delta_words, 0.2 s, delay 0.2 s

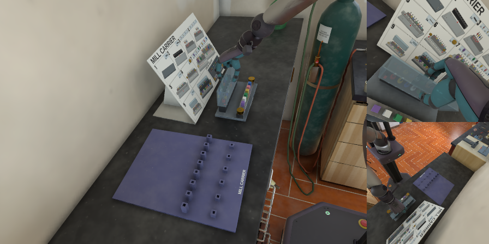R 104 567 839, 0 100 -1, -92 1 38, 28, tips 15 25 124, 24 68 125, 6 68 125, -10 42 56, -22 42 51. Base. Camera 673, -9 68 73, 99 13 0

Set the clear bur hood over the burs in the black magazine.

R right 1 down 11 close 15t502523494i499488497m500488496r500500500l501500500 B500500500
